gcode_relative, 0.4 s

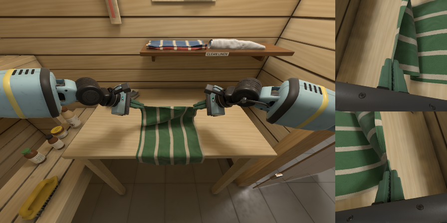R 617 -135 931, 49 54 -68, 82 -1 58, 2. L 615 123 938, 46 -59 -66, -82 1 -58, 2. Base. Head 0 42. Camera 215 0 1263, 74 0 -67, 0 -100 0

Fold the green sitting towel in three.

T1 G91 G1 X36.6 Y0.2 Z8.1 A-0.2 B5.8 C0.3 S0.8
T2 G91 G1 X39.3 Y-1.0 Z8.6 A-0.3 B5.8 C-0.1 S0.0
